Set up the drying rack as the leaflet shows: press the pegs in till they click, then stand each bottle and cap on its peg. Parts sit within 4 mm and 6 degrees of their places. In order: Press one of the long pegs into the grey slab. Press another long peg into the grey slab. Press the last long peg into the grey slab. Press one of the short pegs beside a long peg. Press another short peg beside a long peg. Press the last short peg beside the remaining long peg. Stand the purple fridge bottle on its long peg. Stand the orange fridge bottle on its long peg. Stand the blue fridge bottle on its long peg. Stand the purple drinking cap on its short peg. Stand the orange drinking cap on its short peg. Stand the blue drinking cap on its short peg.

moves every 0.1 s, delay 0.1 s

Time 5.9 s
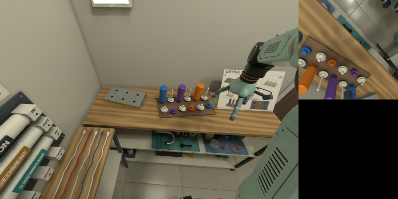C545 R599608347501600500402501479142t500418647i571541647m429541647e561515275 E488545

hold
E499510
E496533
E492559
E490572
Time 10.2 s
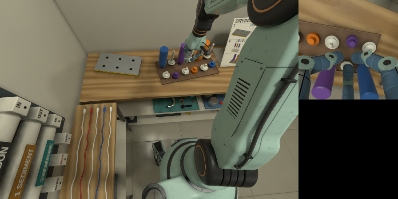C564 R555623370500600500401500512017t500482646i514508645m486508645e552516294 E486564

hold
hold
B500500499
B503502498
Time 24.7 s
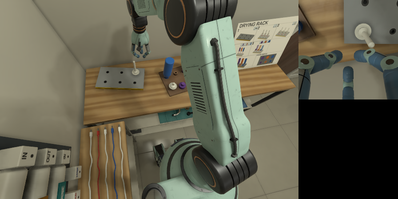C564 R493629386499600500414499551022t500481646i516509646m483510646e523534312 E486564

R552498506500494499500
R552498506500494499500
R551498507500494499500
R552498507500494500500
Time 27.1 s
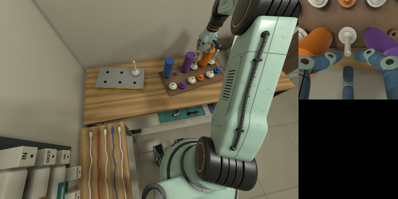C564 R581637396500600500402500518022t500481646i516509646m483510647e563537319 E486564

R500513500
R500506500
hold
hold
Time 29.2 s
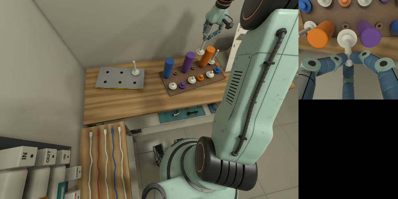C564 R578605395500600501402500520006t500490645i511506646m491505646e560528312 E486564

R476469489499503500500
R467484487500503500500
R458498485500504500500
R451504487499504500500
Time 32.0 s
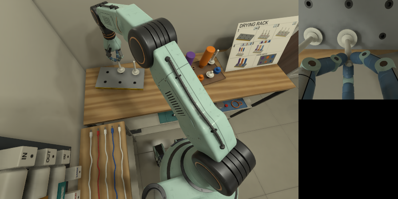C564 R453637386501600500415500553006t500490646i510506646m491505646e502556317 E486564

hold
R500500500500500501500
R500501500501500502500
R500503500502500504500
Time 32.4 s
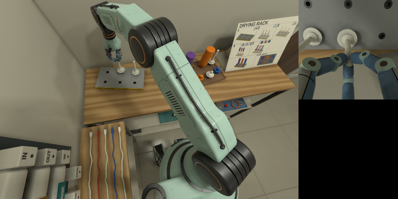C564 R453637386499600501415499553006t500490646i510506646m491505646e503556317 E486564

R501504500
R501503500
R500504500
R499505500
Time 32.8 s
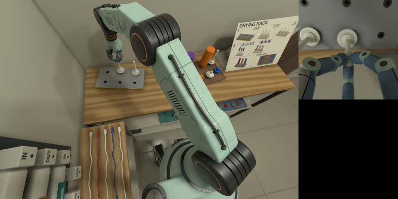C564 R453639386496600502415496553006t500490646i510506646m491505646e504553316 E486564

R500505500
R500505499
R500507500
R500508500
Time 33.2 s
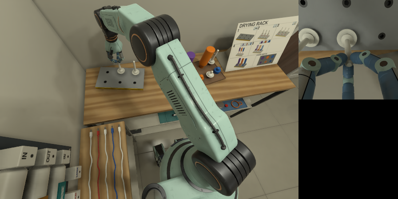C564 R453640386496600502415496553006t500490645i510506646m491505646e504554317 E486564

R500509500
R500509500
R500510500m533483471
R499511500
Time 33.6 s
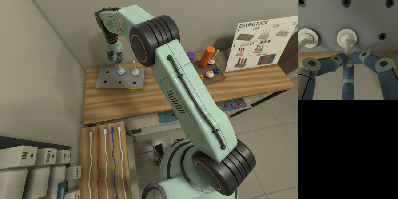C564 R452642386496600503415495552006t500490645i510506646m491505646e503555317 E486564

R500509500
R500504500t500523485
R500501500
R500498500
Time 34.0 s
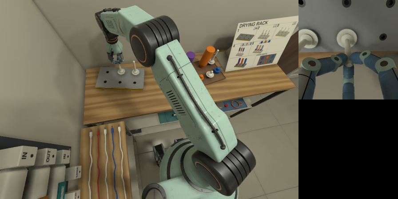C564 R453642386496600502415496553006t500490645i511506646m491506646e503555317 E486564

R499498500
R499498500
hold
R500498500
hold
Rt500512494i481490488m518490488
R500499500t500500499i499500500m501500500
R500500500t500498500i502501500m498501500
Rt500496500i503502500m497502500
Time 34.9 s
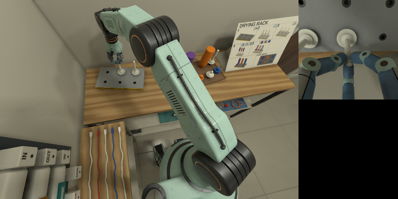C564 R453642386496600502415496553008t500489646i511506646m490506647e503555317 E486564

R501495500t500495500i504503499m494503499
R501484500t500493500i505503499m494503499
R509477501t500496500i503502500m496502500
R522476502t500498501i501501501
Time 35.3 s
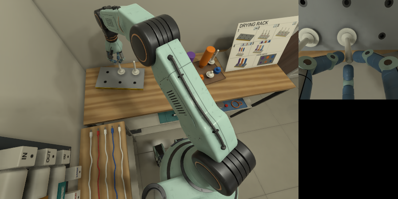C564 R453639386496600502415496553018t500483646i515509646m485509646e504554317 E486564

R535482505
R546489507
R551494507500502500500
R552496507501506500500
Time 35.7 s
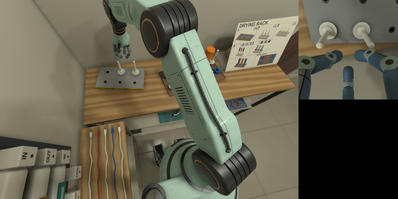C564 R467631388496600502415495553022t500481647i517510647m483510646e512544315 E486564

R552497507501509500500
R553497507501510500500
R553497508501511501500
R552497507502511501500
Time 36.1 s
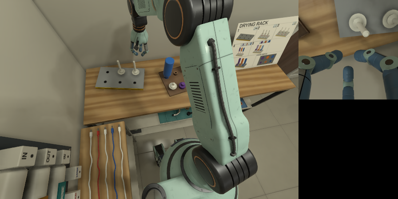C564 R491629391496600505422494562022t500481647i516510647m483510646e524535314 E486564

R552496507502511500500
R553496507502511500500
R553497507501511500500
R552497507501511501500
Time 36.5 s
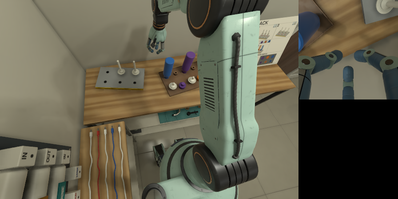C564 R514628394495600508434490574022t500481647i516510647m484510646e535530312 E486564

R552497508502512501500
R552497508502512500500
R552497507502511500500
R553497507502511500500
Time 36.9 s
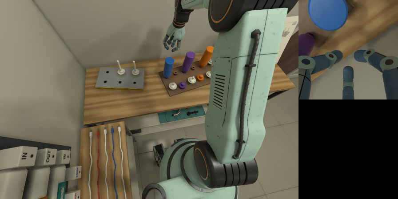C564 R537627397495599511448488585022t500481647i516510647m484510646e545528312 E486564

R553497507502511501500
R552497507502511501500
R552497507502511500500
R552497507501511500500
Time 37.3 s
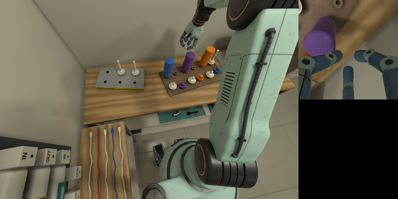C564 R561625400495599515463484592022t500481647i516510647m484510646e554528312 E486564

R553497507501511501500
R553497508502511501500
R553497508502511500500
R552497507502511500500
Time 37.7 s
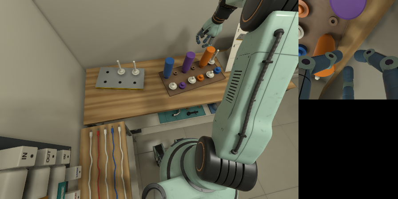C564 R584624403497598518479482596022t500481647i516510647m484510646e564531314 E486564

R550499507502511500500
R550502507502511500500
R542509506502509500500
R527516503502506500500
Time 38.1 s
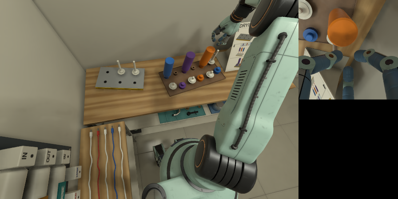C564 R607623406499598520496480598022t500481647i516510647m484510646e574538317 E486564

R513515501501503500500
R504507501
hold
hold
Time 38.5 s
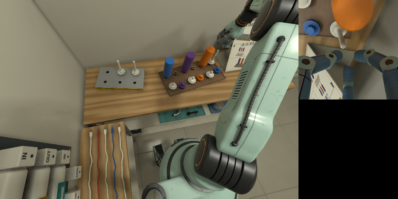C564 R614629407500598522501478598022t500481647i516510647m484510646e578542319 E486564

hold
R500509500
R500518500
R500523500
R500524499
